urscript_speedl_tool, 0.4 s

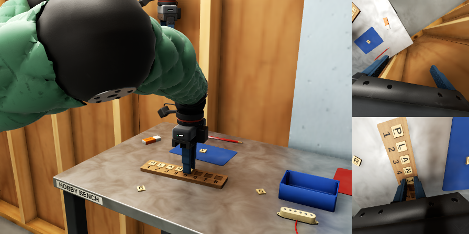R 34 409 816, 0 100 0, 42 0 91, 19. L -30 135 1227, 0 100 0, -22 0 97, 110. Camera 434, 0 32 95, 100 0 0

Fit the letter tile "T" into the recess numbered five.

speedl(in_tool([0.000, 0.000, 0.009, 0.00, 0.00, 0.00]), a=5) # right
rq_move(255) # right
speedl(in_tool([0.000, 0.000, 0.000, 0.00, 0.00, 0.00]), a=5) # left
rq_move(0) # left
